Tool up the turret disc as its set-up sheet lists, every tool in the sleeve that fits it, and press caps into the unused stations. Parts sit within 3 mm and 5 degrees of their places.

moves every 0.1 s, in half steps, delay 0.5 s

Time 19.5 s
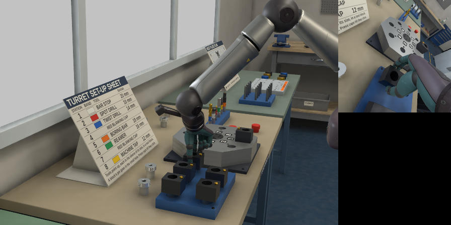C516 R525630571500600500535500594048t515515625i524578626m506578626r490540566l479539559e580516553

Rt503533490i498482496r500500497
R502488500t503534489i498480496m499480494r500500497l501501497
R504470501
R504444501500498500500r500500497l500500498
R505410503500496500500m500482494l500500498e534446502
R512398509500482500500r500501497l500500498e550430506
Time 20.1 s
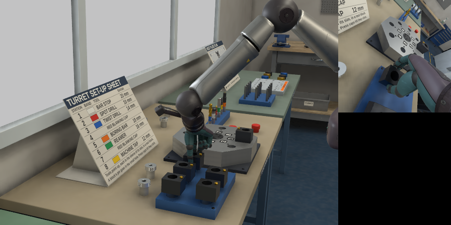C516 R525630571500600500535500594042t515519624i523576625m506576625r490540563l479539557e580516553

R522396520500464502500e564418510
R531420531500444500500l500501498e570416516
R538444538500432500500r499501499
R542468539500424500500
R544480540500422500500
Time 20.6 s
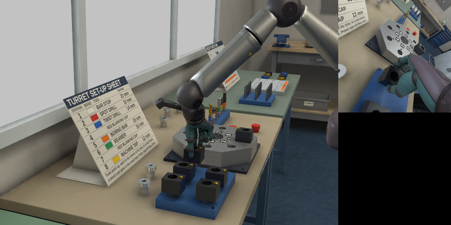C516 R525622571500600500534500594042t515518624i523575626m506575625r491540559l479540553e582512554

R544484540500422500500r500501499l500501500
R544484540500422500500
R543484542500422500500
R544484540500422502500
R544484540500424502500e559466513
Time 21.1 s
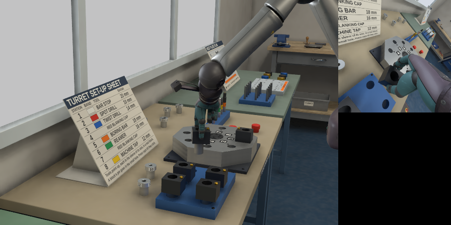C516 R531610578500600500494500600042t515518624i524575626m507575625r490542557l479541551e596496557

R544484540500424502500e551472511
R542484537500428500500e547478520
R539488533500436500500e543484552
R538490530500442498500
R534490527500446500500
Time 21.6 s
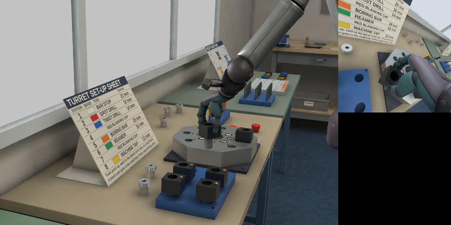C516 R539609586500600500443500582042t515518624i524575626m507575625r490543556l478542551e609486563

R532490527500448500500
R531488526500448500500
R530486528500448500500
R531486531500444502500
R533486533500440502500
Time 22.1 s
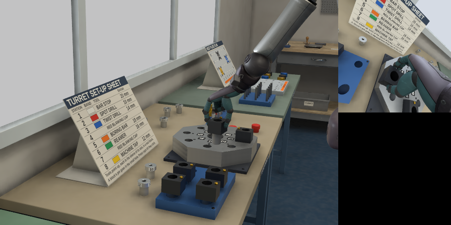C516 R546607593500600500412500547042t515518624i524575626m507575625r490543556l478542551e618482570

R536484538500434502500
R537484540500430502500
R538496538500430502500
R534512535500436502500
R527530525500454500500
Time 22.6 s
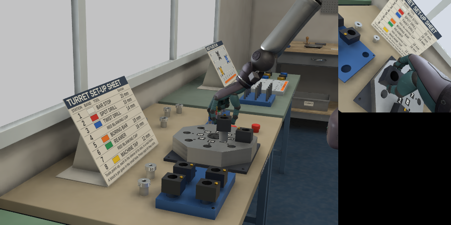C516 R552606597501600500401501512042t515518624i524575626m507575625r490543556l478542551e630482592

R517538515498472500500
R507532504
hold
hold
R502496499
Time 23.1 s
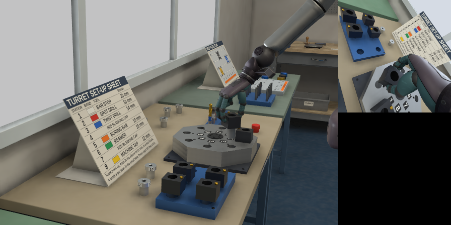C516 R559607605500600500406500466042t515518624i524575626m507575625r490543556l478542551e645491614

hold
R502494499
hold
R500498498
R500502498
R500506498
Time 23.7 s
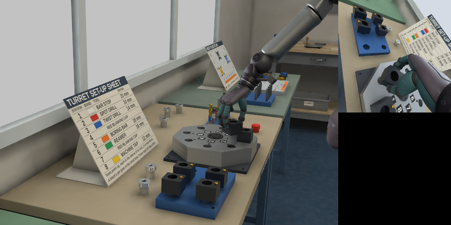C516 R560613606500600500409500458042t515518624i524575626m507575625r490543556l478542551e645497622

R500508500
R500510500
R502516500
R502524499
R502534499
R502538499
R502536499
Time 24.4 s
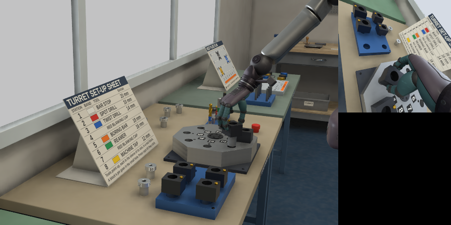C516 R560614606500600500409500459042t515518624i524575626m507575625r490543556l478542551e644499623

R502528499
R502518499
hold
hold
hold
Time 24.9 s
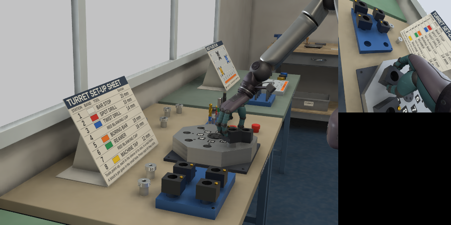C516 R560621606500600499409500459042t515518624i524575626m507575625r490543556l478542551e642503627

Rt502530492i499485497m499485496
R502500499t500513498i500494499m499493499
Rt500499500i500501500m500501500
R502498499t500497500i500503500m500503500
R502480499t500496500i500504500m500504500
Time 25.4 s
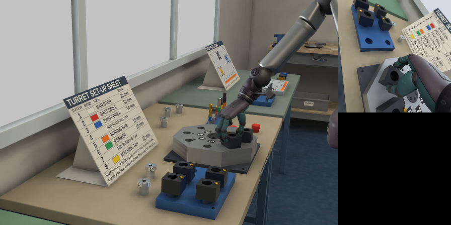C516 R560625606500600500409500459042t515518624i524575626m507575625r490543556l478542551e641506629

R500458498t500497500r500499501l500499501
R498424491500508500500t500492500i500507500m500507500r500500503
R497406481500518500500t500494500i500505500m500505500r500499503l501498505
R491418461502538500500t500497500r500497504
R486444441500558500500r500498506
R480476425500572500500l500500502
R477492420500580500500l500500502e418438366
R477500420500582502500r500500502e412452365
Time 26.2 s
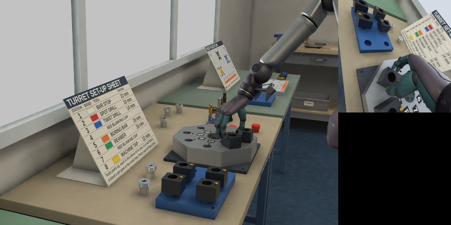C516 R560620606500600500409500459054t515512625i524581626m506581626r490542557l478541552e642502626

R479502420502584500500r500500502l500500502e418468374
R480502423502584500500
R481504421502584499500
R483506421502584499500
R481506419500584498500
